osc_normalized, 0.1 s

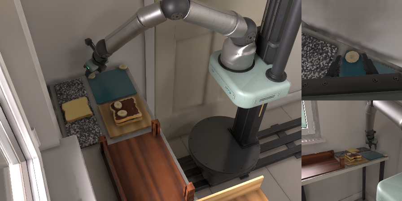R 657 -241 46, 24 -45 -86, -88 -47 0, 48. Base. Camera 840 1005 1118, -25 -65 -72, -93 36 -1

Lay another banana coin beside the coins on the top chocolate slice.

[0.005, -0.017, -0.040, 0.000, 0.000, 0.000, 0.13, 0.000, 0.000, 0.000]
